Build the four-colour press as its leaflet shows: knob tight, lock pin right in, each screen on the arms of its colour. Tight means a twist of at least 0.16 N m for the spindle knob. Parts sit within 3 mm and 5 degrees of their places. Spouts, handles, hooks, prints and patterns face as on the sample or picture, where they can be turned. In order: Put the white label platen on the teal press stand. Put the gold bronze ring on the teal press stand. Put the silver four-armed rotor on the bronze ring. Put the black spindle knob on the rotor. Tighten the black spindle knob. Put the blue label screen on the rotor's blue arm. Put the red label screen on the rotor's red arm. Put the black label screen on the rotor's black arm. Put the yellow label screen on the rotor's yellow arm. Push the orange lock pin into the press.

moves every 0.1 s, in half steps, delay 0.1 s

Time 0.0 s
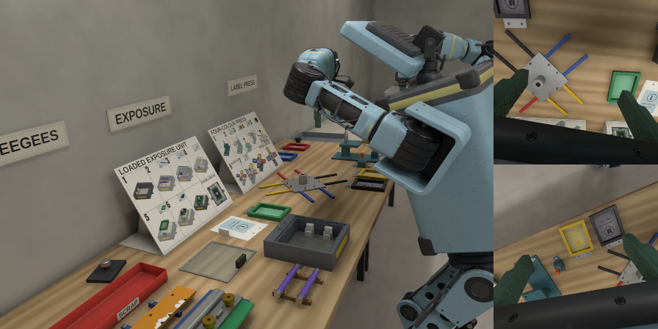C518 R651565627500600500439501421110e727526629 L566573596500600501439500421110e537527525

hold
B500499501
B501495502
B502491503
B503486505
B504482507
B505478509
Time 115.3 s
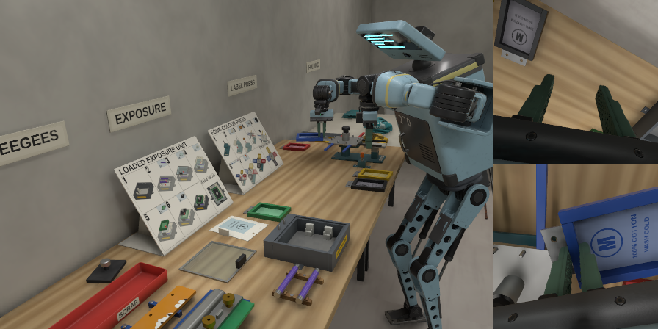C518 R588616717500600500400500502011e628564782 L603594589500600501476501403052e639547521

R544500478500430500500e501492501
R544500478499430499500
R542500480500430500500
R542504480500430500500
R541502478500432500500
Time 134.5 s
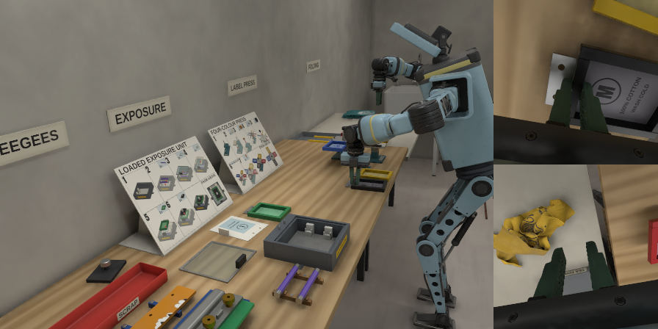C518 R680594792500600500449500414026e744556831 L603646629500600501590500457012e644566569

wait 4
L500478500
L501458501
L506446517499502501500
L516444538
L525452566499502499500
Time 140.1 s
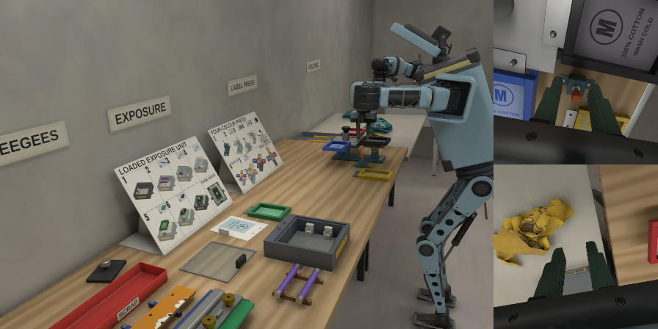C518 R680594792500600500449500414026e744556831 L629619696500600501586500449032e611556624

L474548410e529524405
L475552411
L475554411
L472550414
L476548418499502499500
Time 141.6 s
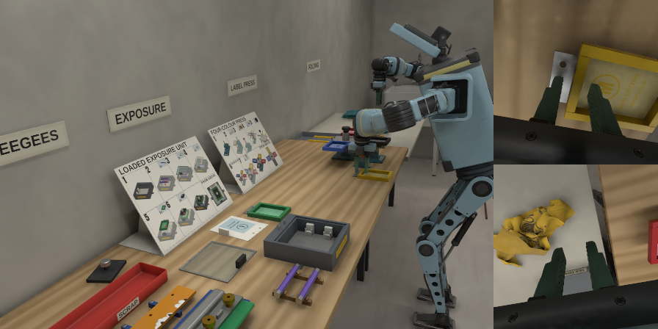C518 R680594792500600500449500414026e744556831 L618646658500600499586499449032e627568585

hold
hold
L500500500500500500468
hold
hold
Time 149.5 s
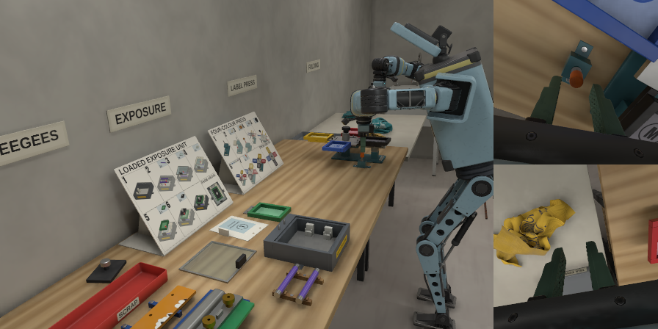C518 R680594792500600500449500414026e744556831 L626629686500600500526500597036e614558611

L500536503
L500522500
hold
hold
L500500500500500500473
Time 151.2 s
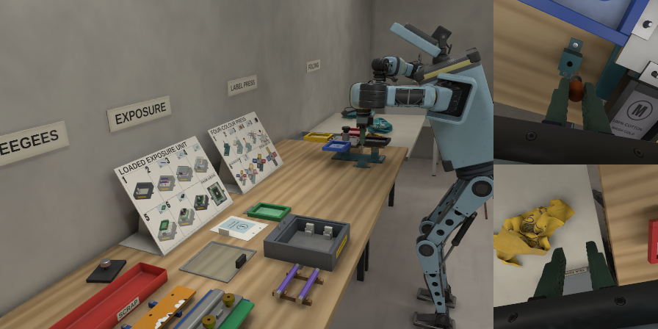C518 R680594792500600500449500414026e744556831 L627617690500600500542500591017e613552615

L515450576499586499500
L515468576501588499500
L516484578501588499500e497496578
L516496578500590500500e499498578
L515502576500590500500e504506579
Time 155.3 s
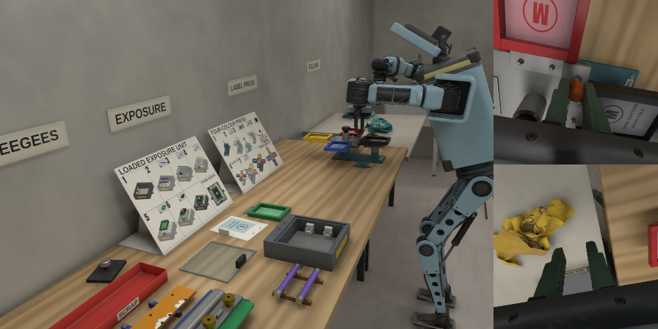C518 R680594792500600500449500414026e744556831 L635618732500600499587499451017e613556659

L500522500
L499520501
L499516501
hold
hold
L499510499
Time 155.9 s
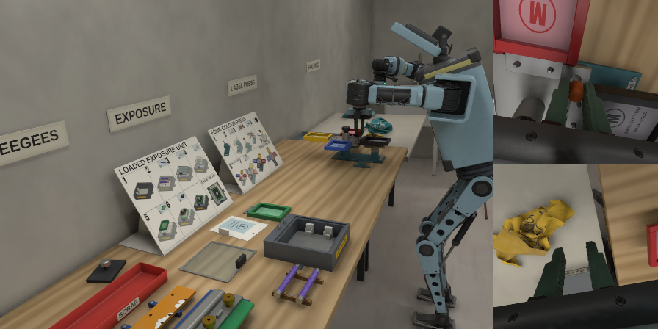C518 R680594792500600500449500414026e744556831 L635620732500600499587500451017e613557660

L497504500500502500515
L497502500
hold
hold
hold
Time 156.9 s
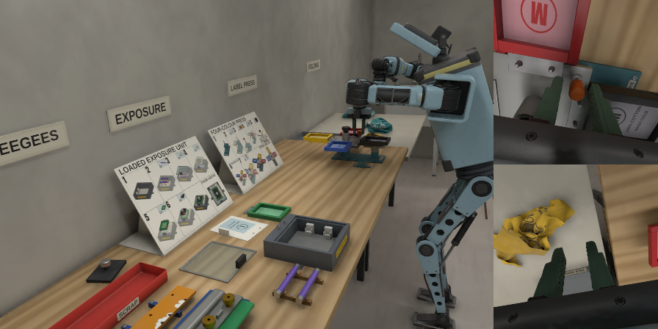C518 R680594792500600500449500414026e744556831 L635618732500600499587500450032e613557659

L499420499500520500500
L497408497500544500500e506450491
L497410494500566500500
L497412494500576500500
L497420494500574500500
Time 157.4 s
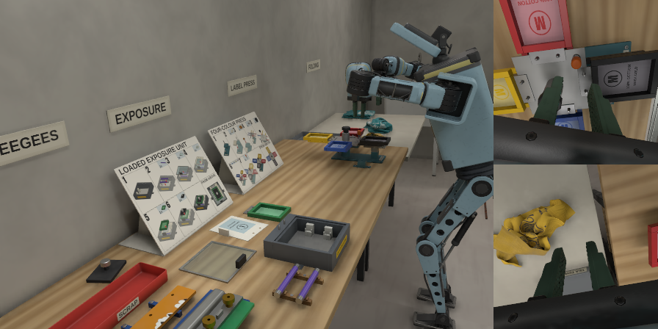C518 R680594792500600500449500414026e744556831 L634595731500600500561500421032e614546658

L496438496500558500500
L497460497499538499500
L499482499499518499500
hold
L500500500500500500500
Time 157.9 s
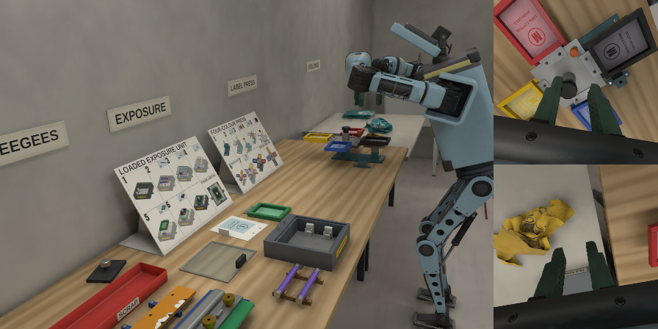C518 R680594792500600500449500414026e744556831 L634583731500600500526500403032e615541657

hold
hold
hold
hold
hold
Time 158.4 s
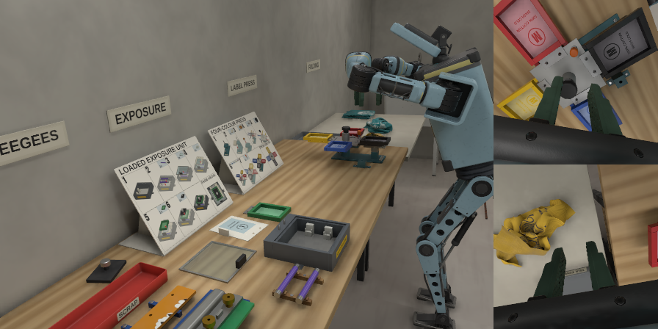C518 R680594792500600500449500414026e744556831 L634583731500600500526500404032e615541657

hold
hold
hold
hold
hold
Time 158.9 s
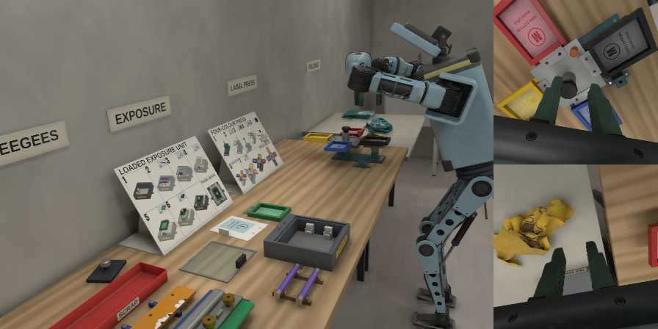C518 R680594792500600500449500414026e744556831 L634583731500600500526500404032e615541657

done
